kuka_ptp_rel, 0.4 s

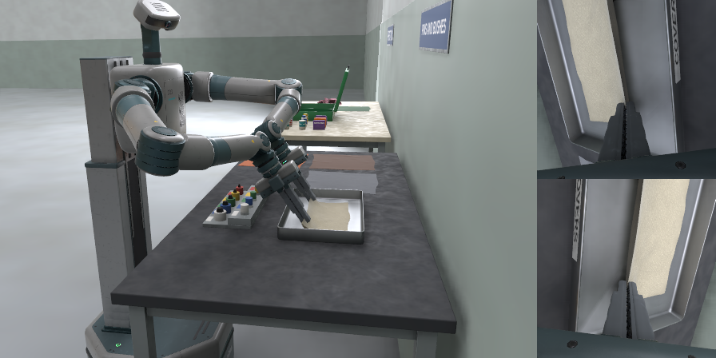R joints 72 60 -89 125 42 -72 -17, 617 -306 36, 56 -1 -83, 83 -1 56, 2. L joints 88 2 -106 101 51 -83 17, 619 -104 35, 56 -1 -83, -83 1 -56, 2. Torso joints 656. Base. Camera 737 -1613 534, -16 95 -28, 99 17 -1

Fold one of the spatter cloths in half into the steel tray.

R: PTP_REL {A1 -1.11, A2 0.38, A3 -0.28, A4 0.79, A5 -2.10, A6 0.41, A7 1.09}
R: GRIP(0.2)
L: PTP_REL {A1 -0.22, A2 -0.36, A3 -1.09, A4 0.72, A5 -1.07, A6 -0.06, A7 1.59}
L: GRIP(1.1)
SET_torso({t1 1.1})
